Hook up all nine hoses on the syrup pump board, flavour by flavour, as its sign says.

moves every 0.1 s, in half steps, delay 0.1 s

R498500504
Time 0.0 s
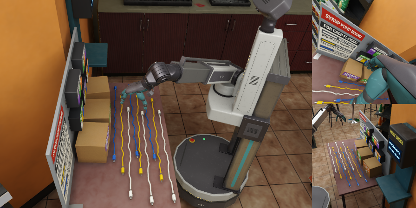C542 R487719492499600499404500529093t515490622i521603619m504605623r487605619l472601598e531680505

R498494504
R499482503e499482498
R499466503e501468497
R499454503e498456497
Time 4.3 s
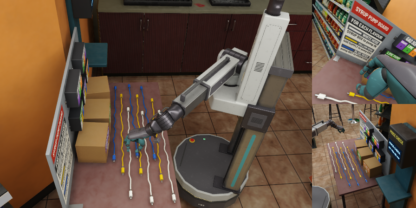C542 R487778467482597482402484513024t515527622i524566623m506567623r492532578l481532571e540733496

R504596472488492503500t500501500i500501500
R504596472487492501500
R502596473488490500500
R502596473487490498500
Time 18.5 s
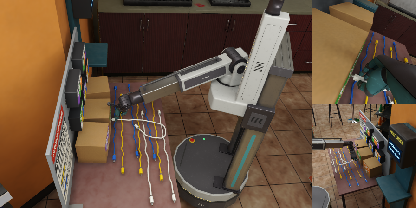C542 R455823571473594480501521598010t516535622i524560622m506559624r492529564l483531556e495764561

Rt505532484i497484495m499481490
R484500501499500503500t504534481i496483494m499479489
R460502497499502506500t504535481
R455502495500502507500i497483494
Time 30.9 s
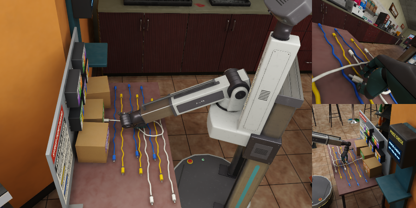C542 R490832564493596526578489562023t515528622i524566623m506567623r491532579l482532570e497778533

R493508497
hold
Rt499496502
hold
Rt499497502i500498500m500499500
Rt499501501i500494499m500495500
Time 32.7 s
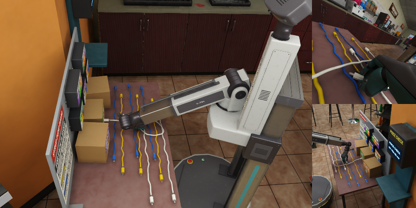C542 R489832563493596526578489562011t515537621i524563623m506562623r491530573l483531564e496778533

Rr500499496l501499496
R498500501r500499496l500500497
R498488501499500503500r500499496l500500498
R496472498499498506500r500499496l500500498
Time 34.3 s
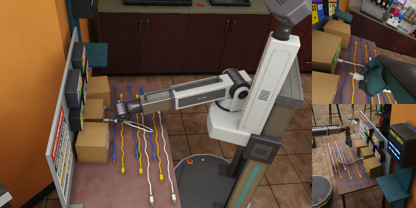C542 R461790532476597500528507596011t515536621i524563623m506561622r492528565l483531557e493738511

R432458443498468501500
R427460444500470500500
R424466450499474498500
R428474460499478498500
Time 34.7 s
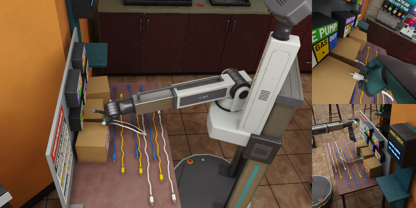C542 R445781520478597495506507600011t515536621i524563623m506561622r492528565l483531557e482731502

R445484475500488500500
R463492490
R480498498
hold
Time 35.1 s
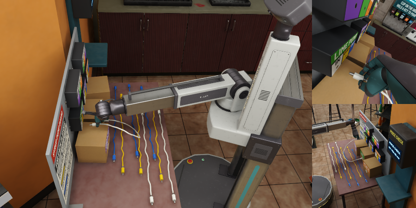C542 R436779516478597494501506600011t515536621i524563623m506561622r492528565l483531557e475729499

hold
hold
hold
hold
R489500502499498506500
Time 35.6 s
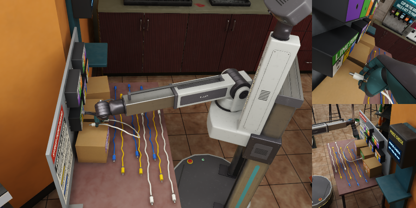C542 R436779516478597494501506600011t515536621i524563623m506561622r492528565l483531557e475729499

R477500500498496508500
R469500500499498510500
R467500499500498512500
R471500499498498508500
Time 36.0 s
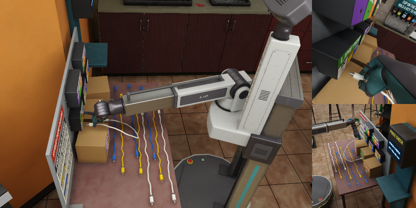C542 R431779515472596493498507600011t515536621i524563623m506561622r492528565l483531557e473730499

R477498500
R481498500
R486500500
hold
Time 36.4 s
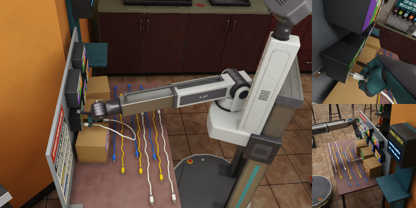C542 R426779515470595492498508600011t515536621i524563623m506561622r492528565l483531557e470730499

R497500502
R497500502
hold
R496500500t503518492i498489497m500489495r500501498
R490500499t505528485i498484495m499483492
R483500499t505530484i497483495
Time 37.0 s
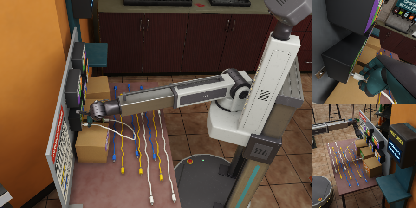C542 R426779515470595492498508600011t514537621i523563623m506561622r492529565l483531557e469730498

R477502498i498482495m499483492
R476502496
R475502494t507530484i498481494m500481491
R478504495
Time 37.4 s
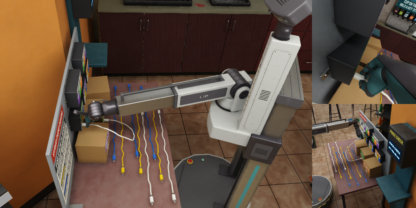C542 R423779514470595492498507600010t513538620i524563623m507561623r492529564l483531557e465730498

R477504493
R494502501500500500500
hold
hold
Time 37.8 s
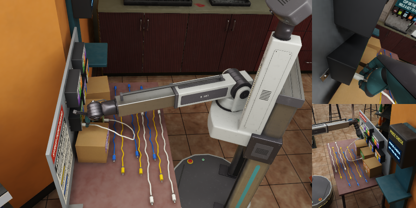C542 R423779514471595493500508600010t515537621i524562623m510560623r492529564l483531557e465730498

hold
hold
R494502499
R497502499
R498502501
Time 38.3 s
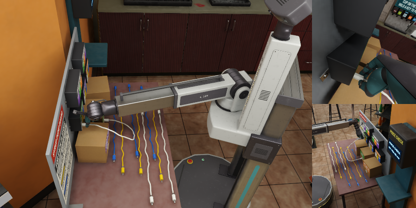C542 R423779514470595493499507600010t515537621i524562623m509560623r492529564l483531557e466730498

R499502503
R501502502t504528486i497483495m496483492
Rt504526488i497485496m496485494
R501502502t503524489i497486496m496486494
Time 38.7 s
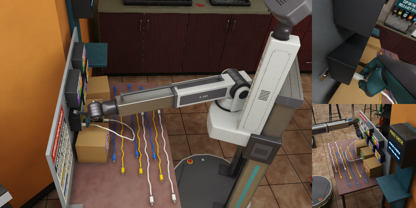C542 R423779514470595493499507600010t515537621i524563623m508560623r492529564l483531557e466730498

R504500502t503523490
hold
Rt503522491
Ri498487497
Rt503519492i499489497m500489495r499500500l500500502
R504502502t502508497i499495499m500496498r500501506l500500506
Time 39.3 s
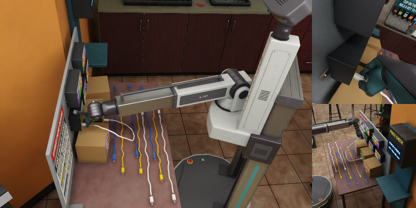C542 R423779514470595492499507600010t514536621i524562623m506560623r492529564l483531557e467730498

Rt501496500i500502500m501504499l500500508
Rt500493500i500504500m500506499r500502511l500500508
Rt500492501i500504500m500507500
Rm500504500r499501506
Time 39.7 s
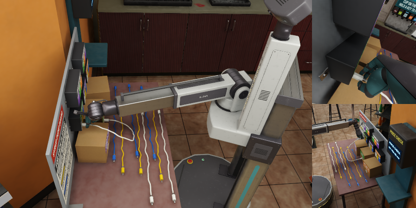C542 R424779514470595493499507600020t515530622i524566623m506566623r492531575l482531565e467730498

Rt500498500l500501506
hold
hold
hold
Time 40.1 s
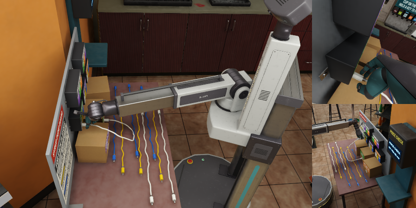C542 R424779514470595493499507600024t515528622i524567623m506567623r491531579l482532570e467730498

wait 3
R500498504
hold
R499500503
hold
hold
R504490502
R507476503499500503500
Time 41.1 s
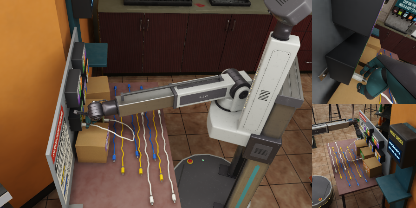C542 R424779515470595493499507600024t515528622i524567623m506567623r491531579l482532570e467729498

R517472489496492505500
R532474468493482504500
R535482462493474504500
R527496467492470503500
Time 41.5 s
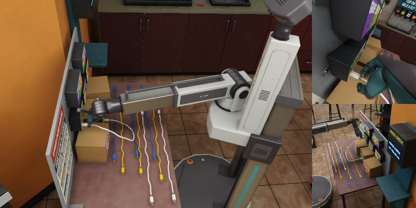C542 R429773510469594487490510599024t515528622i524567623m506567623r491531579l482532570e477725497

R519506474489466502500
R517508478489464502500
R516510481490464504500
R516512481493464504500
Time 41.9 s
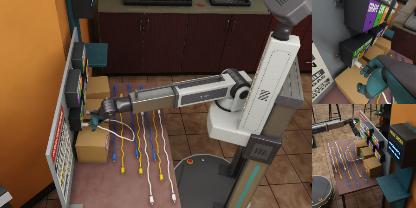C542 R433774504471592475468516593024t515528622i524567623m506567623r491531579l482532570e484725500

R518512479493466504500
R517512478493466504500
R517514478494464506500
R518518477495464508500
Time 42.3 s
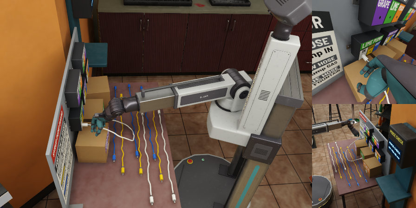C542 R438777497478590462441518578024t515528622i524567623m506567623r491531579l482532570e493729505

R518518477495466508500
R518518477495466508500
R520520476498466508500
R522522475499466510500
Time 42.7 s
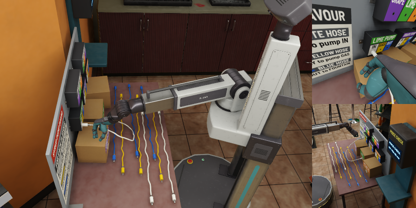C542 R442781491483588455421515560024t515528622i524567623m506567623r491531579l482532570e499734508

R523524472500466512500
R524526474501466513500
R525526473503466512500
R527528471503466512500
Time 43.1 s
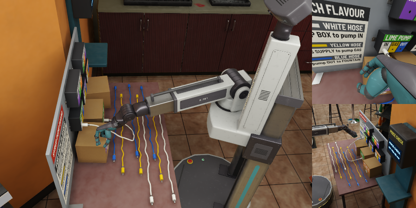C542 R448787485487587453407507537024t515528622i524567623m506567623r491531579l482532570e505741509

R528532473503466512500
R532536475506468513500
R535538476508468514500
R536540478510468515500
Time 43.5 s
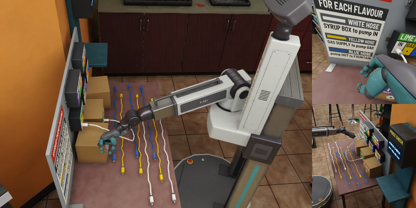C542 R455794478490588454401496513024t515528622i524567623m506567623r491531579l482532570e511749509

R539544487511470514500
R545550496513470513500
R547554515515472512500
R545556543517478508500
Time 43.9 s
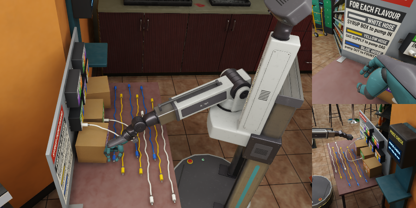C542 R464805476490591460402485489024t515528622i524567623m506567623r491531579l482532570e519759511

R538556561514488503500
R527554570510498496500
R515548554505504492500
R506540525502502492500
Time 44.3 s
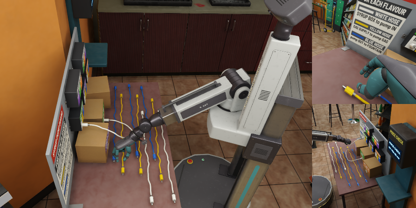C542 R471817489491594468403485482024t515528622i524567623m506567623r491531579l482532570e524766520

R501526506
R499510503
hold
hold
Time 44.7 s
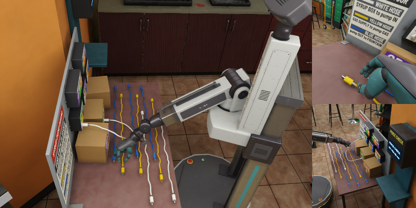C542 R472822490494595468402487482024t515528622i524567623m506567623r491531579l482532570e524769521

R501504490502506499500
R504510476502512499500
R505520471503512501500
R504528476503510501500
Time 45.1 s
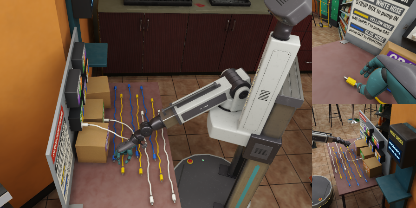C542 R473824486492595470401488488024t515528622i524567623m506567623r491531579l482532570e525770515

R502530487502506499500
R501530497
R501528502
R501524502
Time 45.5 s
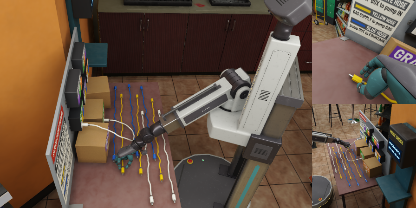C542 R473831484491595471401488491024t515528622i524567623m506567623r491531579l482532570e526776512

R501514502
hold
R499504503
hold
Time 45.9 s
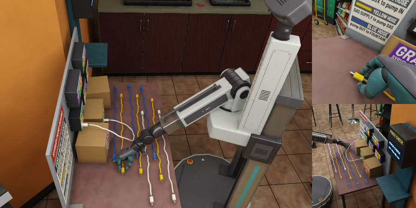C542 R474832484491595471401488491022t516530621i524567623m506567623r491531579l482532570e526777512

Rt499499501i500498500m500499500
Rt499502501i500495500m500496500
Rt499503501
Ri500495499m500496500
Rt499504500i500495499m500496500
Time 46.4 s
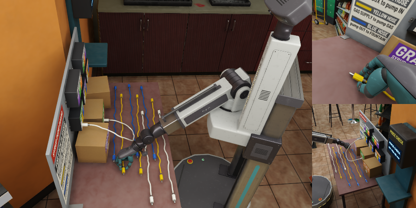C542 R474832484492595471401488491017t516532622i524563623m506564623r491531579l482532570e526777512

Rt499504500i500501500m500496500
Rt499499500m500496500
Rm500496500
Rt499503499i499499500m500499500l500501500
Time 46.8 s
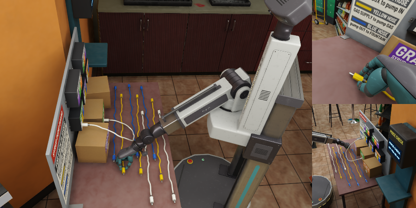C542 R474832484492595471401488491014t516532622i524563623m506560623r491531579l482532570e526777512

Rt500511497i499495499m500497498r500499496l500500498
Rt501518494i499492498m500494496l501499496
Rt501518493i499492498m499492496r501499496l502499496
Rt501516494i499491498r501499496l502500496
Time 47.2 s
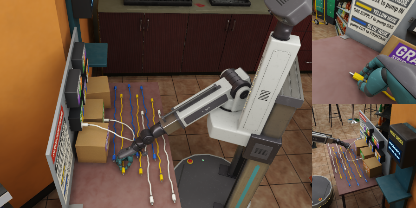C542 R474832484491595471401488491011t516535621i524562623m507560622r491530576l483531566e526777512

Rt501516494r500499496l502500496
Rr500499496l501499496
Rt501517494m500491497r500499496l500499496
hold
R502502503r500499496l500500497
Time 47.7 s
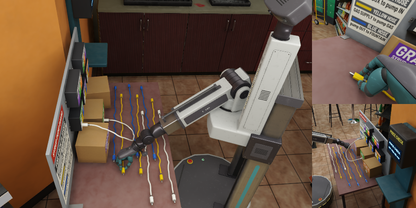C542 R474832484491595471401488491011t516535621i524562623m506559622r492529571l484530561e526777512

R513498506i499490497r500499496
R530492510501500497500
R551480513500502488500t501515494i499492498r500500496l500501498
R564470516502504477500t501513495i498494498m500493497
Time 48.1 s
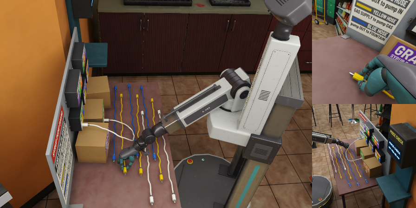C542 R478831485493596472401490491010t516535622i524561622m506559623r492528568l484530558e531774514

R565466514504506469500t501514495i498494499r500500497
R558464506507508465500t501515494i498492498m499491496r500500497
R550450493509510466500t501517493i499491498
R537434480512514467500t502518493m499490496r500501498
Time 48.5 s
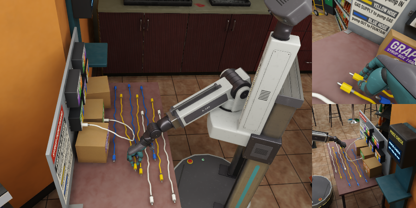C542 R491825487510596474401509495011t516535622i523562623m507560623r492528565l483531556e535765514

R499428465514520470500i499491498
R464426454515524474500
R442432456516528481500
R433440464516530488500
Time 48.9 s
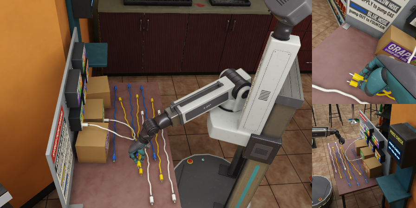C542 R492808479529594481406532514010t515535622i524561623m506560623r492529564l483531556e524746497

R432446474514532492500
R436450484513534494500
R439452493513534499500
R440454502513534502500
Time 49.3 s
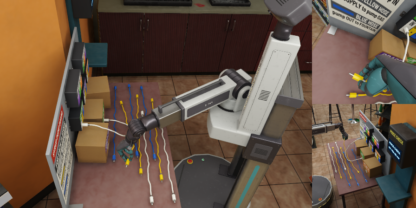C542 R478796474530594484415534541010t515535622i524561623m506560623r492529564l483531556e508736485

R444452512510536505500
R448454523510536508500
R457456534508534509500
R463462539509534511500
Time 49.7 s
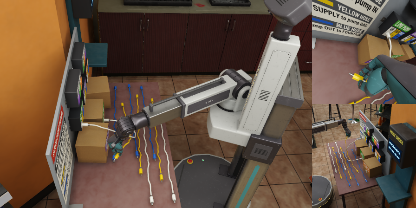C542 R466786477522596484429527565010t515535622i524561623m506560623r492529564l483531556e499729482

R469464548508534514500
R472468553507534515500
R478470559505532516500
R480474559506532517500
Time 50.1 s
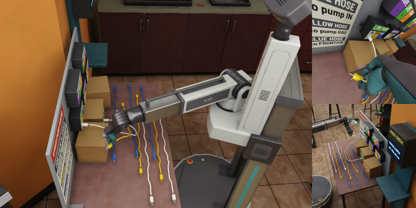C542 R459779487507599485446516582010t515535622i524561623m506560623r492529564l483531556e496724486

R482478563507532519500
R483484567505530520500
R481488571505530523500t502517494
R475492577505530523500t501513495i499493498m499492496
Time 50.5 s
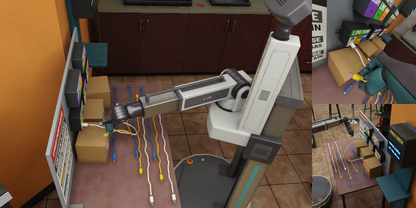C542 R454774501490599489465507593010t515535622i524561623m506560623r492529564l483531556e496724493

R466500585504528518500t501514495
R454508590503524512500m500491496
R441518584503520505500
R435524569502516499500t502517494i498492498
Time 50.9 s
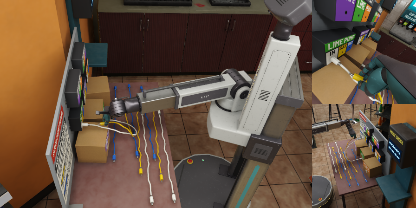C542 R447774518476597494482501598010t515535622i524561623m506559623r492529564l483531556e491726502

R446522545501510497500t502519493i498491498m499490496
R465516527502504499500t502520492
R482508513502502499500t502517493i499492498m499491496
Rt501514495i499493499m499492497
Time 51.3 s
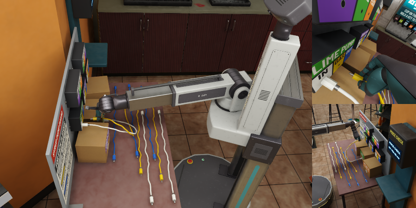C542 R435779528477597497490501600010t515535622i524561622m507559623r492529564l483531556e478730509

hold
hold
R488498500501500502500
R476496499499502503500
